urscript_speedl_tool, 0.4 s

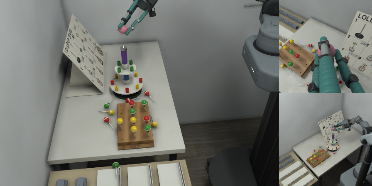R -97 561 1140, -60 52 -60, -79 -51 34, 36. Base. Camera 906, -3 63 78, 100 4 0

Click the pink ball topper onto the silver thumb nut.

speedl(in_tool([0.001, 0.001, 0.001, -0.02, 0.04, 0.28]), a=5)
rq_move(196)
set_base([0.000, 0.001, 0.001])
